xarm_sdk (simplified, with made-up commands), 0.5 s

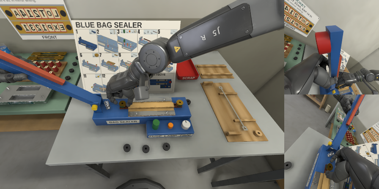R 425 46 93, 0 0 -100, 25 97 0, 18, tips 15 24 125, 15 70 125, 6 43 74, -10 40 66, -22 39 59. L 431 270 243, -3 -99 -17, -100 3 0, 16, tips 15 -25 124, 15 -66 126, 6 -45 62, -10 -43 55, -22 -41 51. Base. Head -4 40. Camera 165 -3 447, 64 -6 -77, -7 -100 2
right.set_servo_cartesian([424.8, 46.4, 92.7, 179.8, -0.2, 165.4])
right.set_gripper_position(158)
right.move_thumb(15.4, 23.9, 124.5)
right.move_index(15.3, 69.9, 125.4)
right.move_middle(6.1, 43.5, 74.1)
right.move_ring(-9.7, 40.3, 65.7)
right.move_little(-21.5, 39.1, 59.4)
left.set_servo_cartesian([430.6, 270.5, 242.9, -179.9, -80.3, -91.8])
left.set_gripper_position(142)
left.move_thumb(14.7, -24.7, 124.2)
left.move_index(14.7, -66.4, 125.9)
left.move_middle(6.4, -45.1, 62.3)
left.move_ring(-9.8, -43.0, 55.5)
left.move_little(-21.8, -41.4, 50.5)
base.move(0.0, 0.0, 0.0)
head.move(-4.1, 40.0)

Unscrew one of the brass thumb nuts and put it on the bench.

right.set_servo_cartesian([425.5, 45.5, 92.2, 179.6, 0.0, 164.4])
right.set_gripper_position(149)
right.move_thumb(15.5, 25.8, 124.5)
right.move_index(15.2, 68.3, 125.4)
right.move_middle(6.0, 43.6, 74.3)
right.move_ring(-9.7, 40.3, 65.5)
right.move_little(-20.9, 39.0, 58.8)
left.set_servo_cartesian([432.0, 269.4, 243.0, -180.8, -80.2, -91.0])
left.set_gripper_position(10)
left.move_thumb(17.2, -39.7, 121.0)
left.move_index(16.8, -50.8, 121.6)
left.move_middle(6.4, -45.2, 62.3)
left.move_ring(-9.9, -43.2, 55.1)
left.move_little(-21.4, -41.4, 50.6)
base.move(0.1, -0.1, 0.0)
